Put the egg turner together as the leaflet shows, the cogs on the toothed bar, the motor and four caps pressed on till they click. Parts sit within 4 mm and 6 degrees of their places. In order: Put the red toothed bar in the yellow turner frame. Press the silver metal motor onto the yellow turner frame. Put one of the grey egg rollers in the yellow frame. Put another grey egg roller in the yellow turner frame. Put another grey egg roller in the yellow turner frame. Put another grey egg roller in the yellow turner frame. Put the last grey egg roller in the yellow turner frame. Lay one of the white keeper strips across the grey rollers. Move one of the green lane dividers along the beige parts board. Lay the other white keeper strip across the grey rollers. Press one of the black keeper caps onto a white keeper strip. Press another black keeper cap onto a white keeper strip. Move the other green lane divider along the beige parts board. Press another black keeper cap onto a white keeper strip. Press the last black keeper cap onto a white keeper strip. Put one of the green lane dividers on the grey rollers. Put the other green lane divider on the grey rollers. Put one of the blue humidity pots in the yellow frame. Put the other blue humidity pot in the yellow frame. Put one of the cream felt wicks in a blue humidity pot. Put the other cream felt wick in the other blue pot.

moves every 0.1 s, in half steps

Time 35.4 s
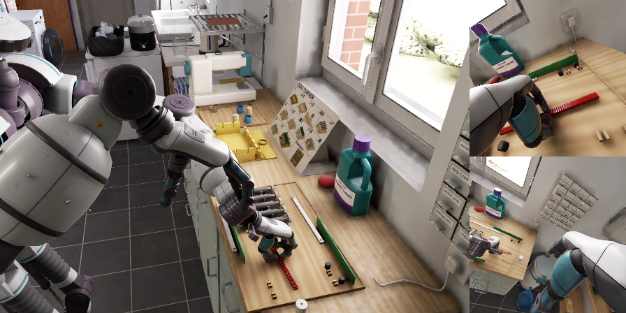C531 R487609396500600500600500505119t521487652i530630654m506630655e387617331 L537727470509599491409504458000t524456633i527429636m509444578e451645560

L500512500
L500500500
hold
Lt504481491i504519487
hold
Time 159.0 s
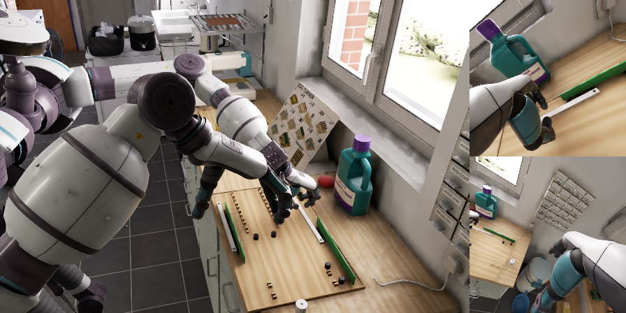C531 R502609387500600500600500504119t521486652i530630654m506630655e402616323 L561716520500600500405500468008t524462633i526421635m508446593e460617589

hold
hold
L507508504
L515516507
L519528507
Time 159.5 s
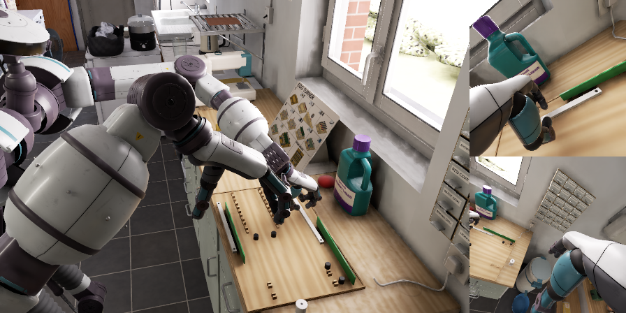C531 R502609387500600500600500504119t521486652i530630654m506630655e402616323 L562718522500600500405500468008t524462633i526421635m508446593e460619588

L522534507
L517536504
L508526503498500499500e504512491
L502512501
hold
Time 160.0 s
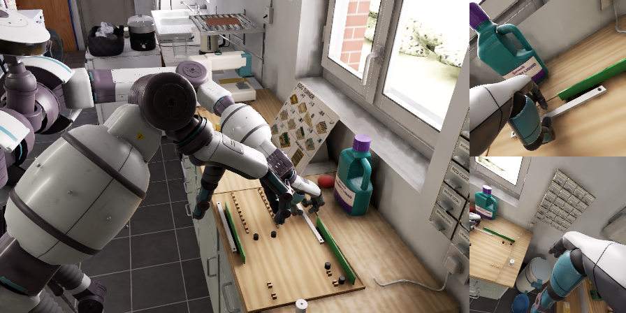C531 R503609387500600500600500504119t521486652i530630654m506630655e402616323 L565725522500600499405500468008t524462633i526421635m508446593e461623585

hold
hold
L500502500
L500504500
L500504500
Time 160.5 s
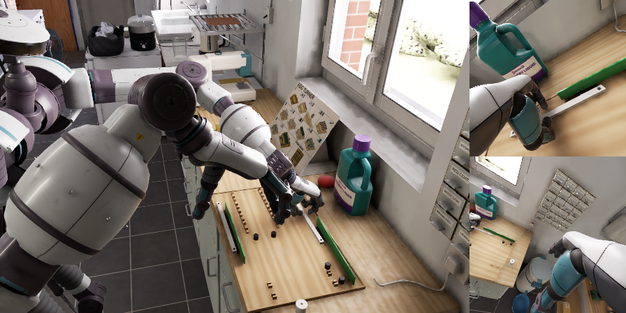C531 R503609387500600500600500504119t521486652i530630654m506630655e402616323 L565725522500600499405500468008t524462633i526421635m508446593e461623585

L500504500
L500506500
L500508500
L500508500
L500508500
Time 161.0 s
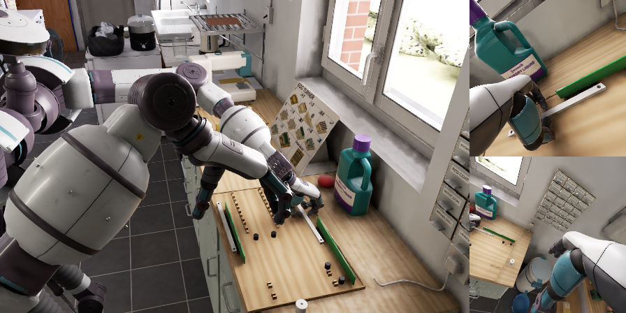C531 R503609387500600500600500504119t521486652i530630654m506630655e402616323 L565727522500600499405500468008t524462633i526421635m508446593e461624585

L500510500
L500510500
L500508500
L500510500
L500500500
